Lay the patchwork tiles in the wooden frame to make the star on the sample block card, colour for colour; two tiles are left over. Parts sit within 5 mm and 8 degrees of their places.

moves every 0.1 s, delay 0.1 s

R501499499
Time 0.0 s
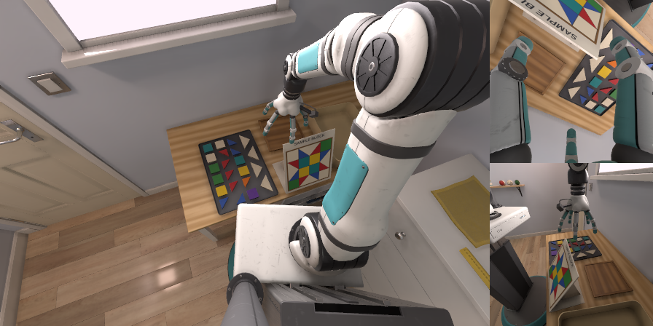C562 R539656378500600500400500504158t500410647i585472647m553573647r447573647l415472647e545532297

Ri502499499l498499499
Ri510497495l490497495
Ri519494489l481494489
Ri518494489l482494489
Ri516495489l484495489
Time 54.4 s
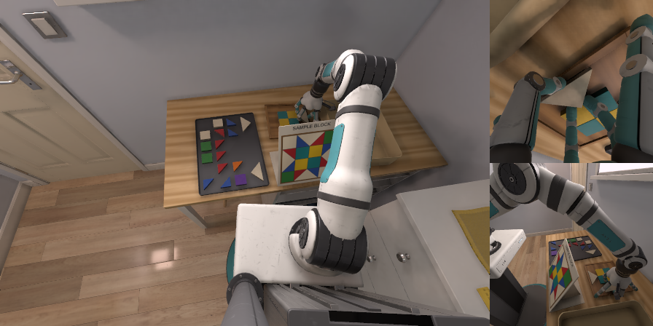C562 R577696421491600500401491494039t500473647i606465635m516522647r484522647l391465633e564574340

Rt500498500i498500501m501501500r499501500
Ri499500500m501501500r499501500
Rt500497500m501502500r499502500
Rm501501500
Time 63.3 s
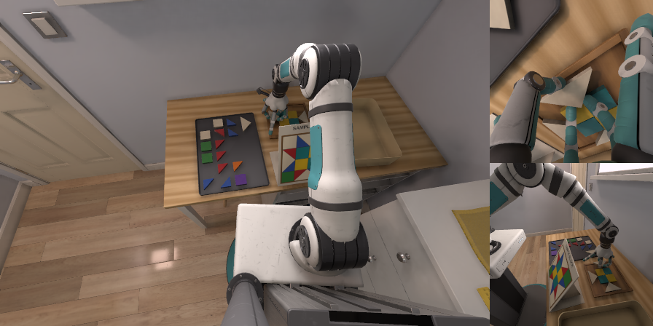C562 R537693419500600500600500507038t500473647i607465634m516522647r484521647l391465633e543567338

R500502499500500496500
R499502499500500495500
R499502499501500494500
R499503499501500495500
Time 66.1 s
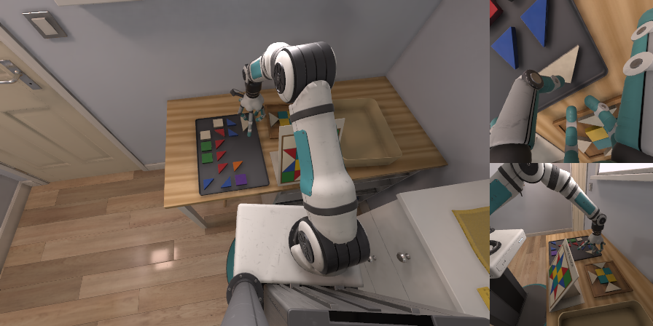C562 R507690414501600500598499520044t500470647i612464630m518524647r483524647l387463629e529565335

R486512497
R495507498
Ri502499498
hold
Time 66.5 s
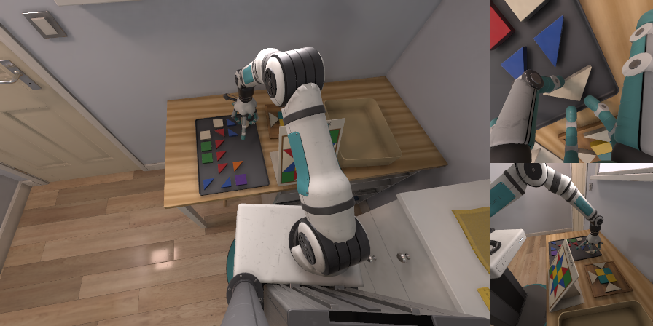C562 R501694413500600500598500521044t500470647i611464631m518524647r483524647l387463629e525568336

hold
R502503499
R502506499
R502508499
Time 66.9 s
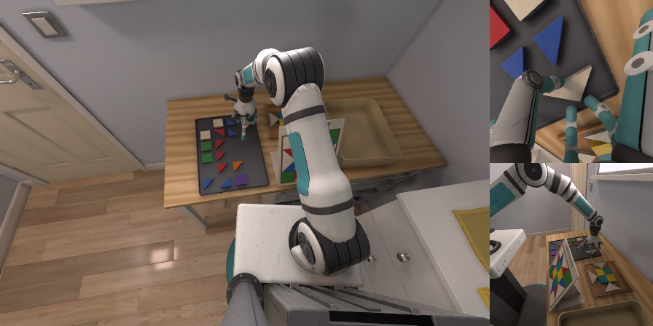C562 R501695413500600500598500521044t500470647i613463629m518524647r483524647l387463629e525569336

R501507499
R501505499
R501503499t500502500m498498500r501498500
Rt500506500m496495500r503495500
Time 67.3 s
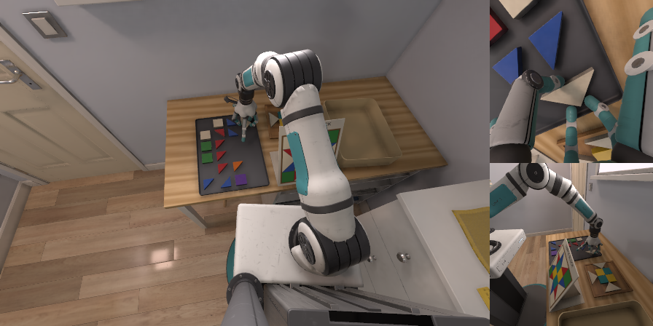C562 R501698413500600500598500521044t500470647i613463629m518524647r483524647l387463629e525570337

R501500499
Rt500503499m498497499r504495499
R500500499t500503498i499500500m498497498r502498498l501500501
Ri498500501l502501502
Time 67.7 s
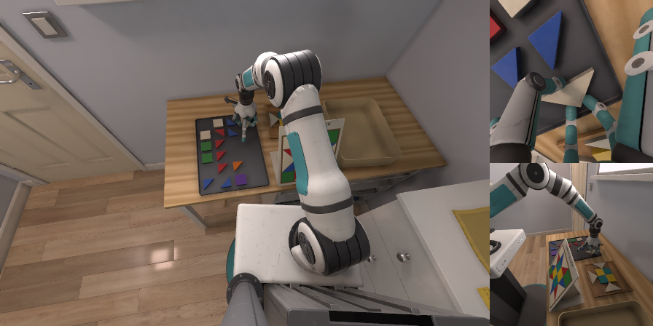C562 R501698413500600500598500521038t500473647i613463629m516522648r484521648l387463629e525571337

Ri498501502l503501502
R501499499t500503499l503501502
R501496499
R501493499i501500499l502501502
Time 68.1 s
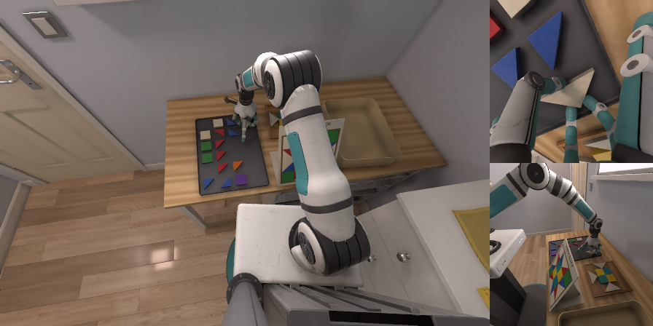C562 R501698413500600500598500521038t500473647i609465633m516522647r484522647l390464632e525571337

R501489499
R502486500
R506486502500504500500
R512489504500510500500
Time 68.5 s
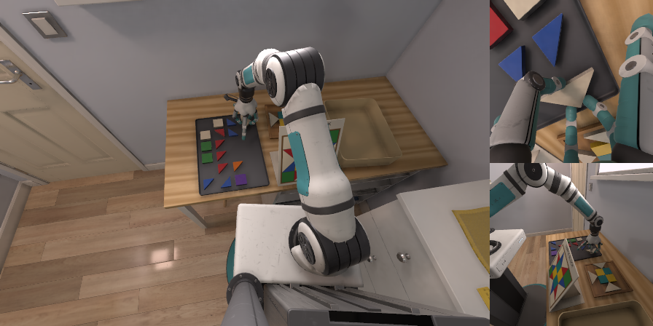C562 R502694413500600500598500521038t500473647i607466635m516522647r484521647l392465633e525569336

R523491510500520500500
R534493516500529500500
R544494521500537500500
R549495523500542500500
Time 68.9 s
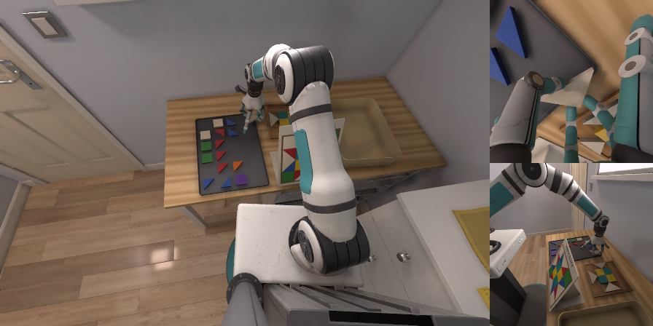C562 R513691419500600500599500487038t500473647i607466635m516522647r484521647l392465633e530568337

R551497524500544500500
R552498524500544500500
R552499524501545499500
R550501524501544499500
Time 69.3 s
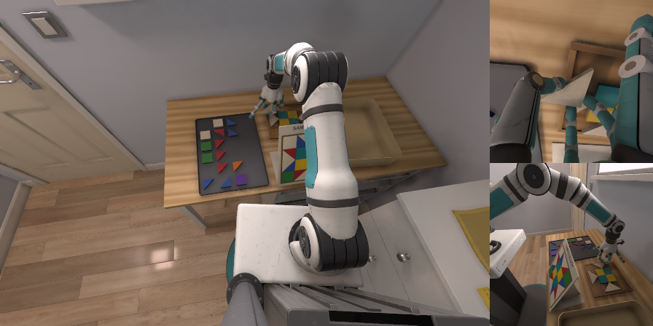C562 R535690429499600500570500429038t500473647i607466635m516522647r484521647l392465634e540573342

R546503521500540500500
R540504518500534500500
R528505512501524499500
R516506507501514499500
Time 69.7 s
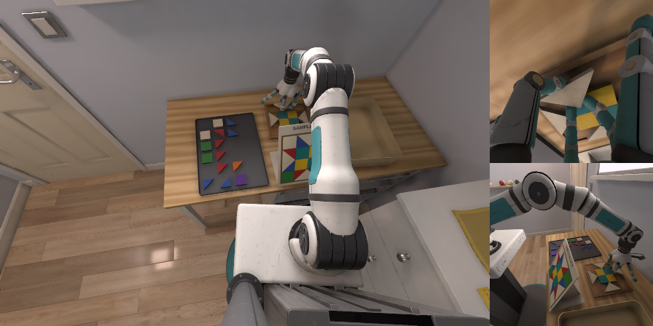C562 R553692438500600499522500402038t500473647i607466635m516522647r484521647l392465634e549583346

R507504503
R502501500500501500500
hold
hold
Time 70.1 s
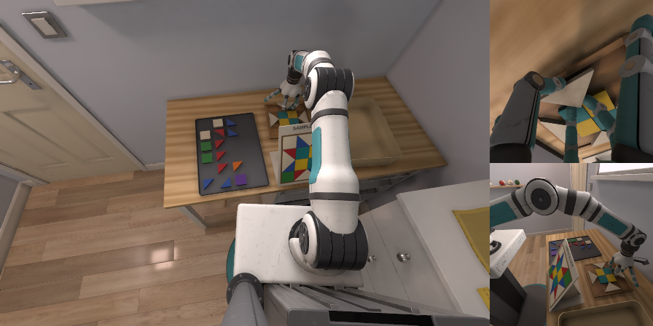C562 R556694439500600500513500401038t500473647i607466635m516522647r484521647l392465634e551587347

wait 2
R500500499499501500500
R500501500496502500500
R500502501494501500500
R501503501494500499500
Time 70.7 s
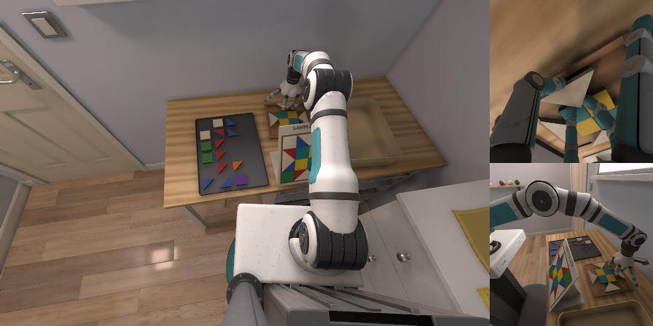C562 R555694440500600497512497401038t500473647i607466635m516522647r484521647l392465634e551589348

R501503500495500499500
R500503500496500500500
hold
R501500499499500500500t500502499i502499498r501499500
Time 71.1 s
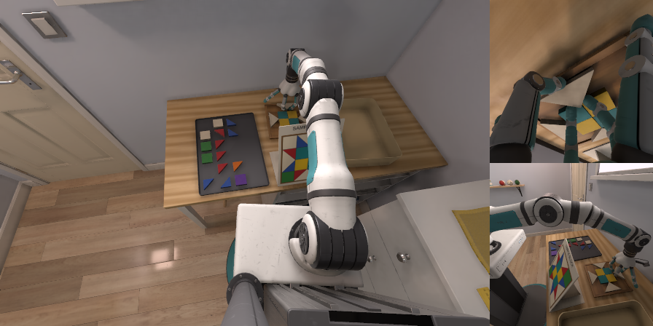C562 R555696440501599489512489401038t500473647i607466635m516522647r484521647l392465634e551599350

R501499498t500501500i501500499m499499500
R501501498t500499500i501500500m500501500r500501500
Rm501501500
Rt500499500r499501500
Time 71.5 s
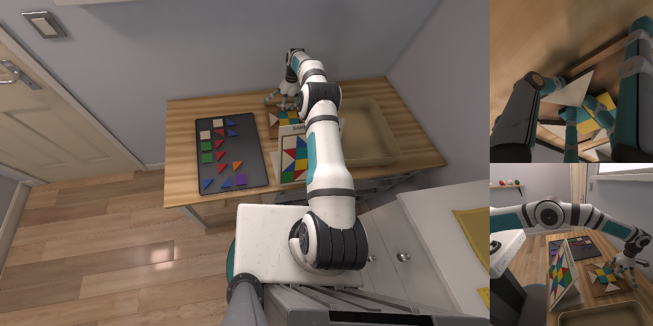C562 R555696440501599488512488401039t500472647i605466636m516522648r484522647l392465634e551600351

Rt500498500i501500500m501501500r499501500
Rt500497500i498500501r499501500
Ri498500501
Rt500497501i499500500
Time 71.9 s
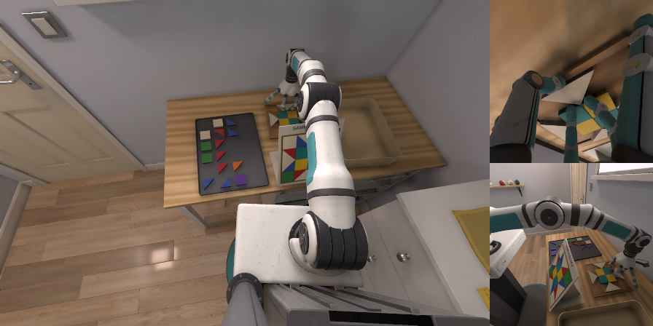C562 R555696440501599488512488401041t500472647i607466634m517523647r483523647l392465634e551600351

R501498499501500500500
R501496498503500500500t500497501
R500493497505500501500
R500490497506500501500t500500499i506498495m501501500l499500499
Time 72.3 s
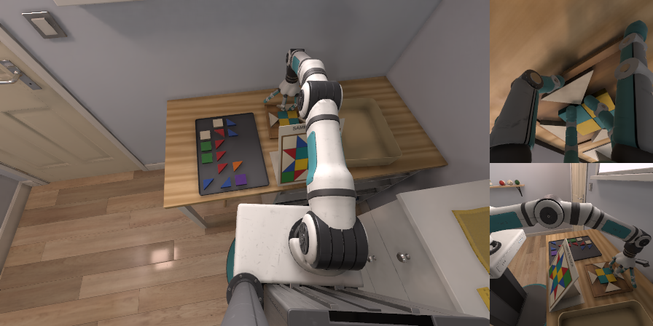C562 R555696440501600490512490401044t500469647i602467639m517524648r483524647l392465634e551598350

R498489496506499501500t500499499i505498497m502503499r498502499l497499497
R492489494505496500500t500496499i510497492m504505499r496505499l496498497
R481490490504491500500t500494500i507498494m504506499r495507500l496498497
R467491484502485500500i507498494
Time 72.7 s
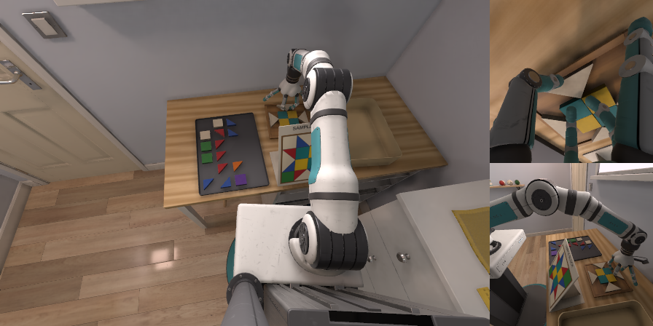C562 R554692439500600498515498401048t500467646i606466636m519526647r482525646l390465632e550586347

R454492479500480500500l499500499
R445494476500476500500i503499497r499501500
R442495474500474501500i502499498
R441495473500473501500l497499497
